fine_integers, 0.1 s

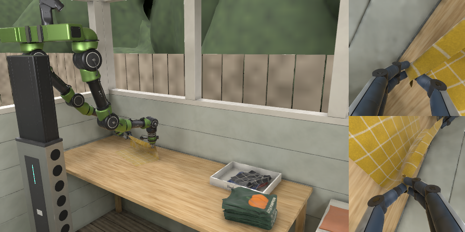R 603 -262 937, 63 44 -64, 51 40 77, 0, tips 0 -6 146, 12 2 147, -12 4 148. L 730 48 919, 80 -17 -57, -59 -42 -69, 0, tips 0 8 146, 12 -2 147, -12 -4 148. Base. Camera -1069 -1408 1659, 84 48 -25, 49 -87 -2
60317,-26219,93662,11305,22654,10361,0,0,-631,14578,1152,156,14722,-1151,401,14793,73004,4814,91852,-20552,14387,-12034,0,0,836,14647,1151,-249,14707,-1151,-362,14763,0,0,0

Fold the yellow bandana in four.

59096,-25696,91976,11047,22864,10470,0,0,431,14088,1152,-648,14348,-1152,-625,14323,72192,5195,90389,-20458,14325,-12074,0,0,-241,14176,1152,472,14364,-1152,542,14392,-10,-23,0
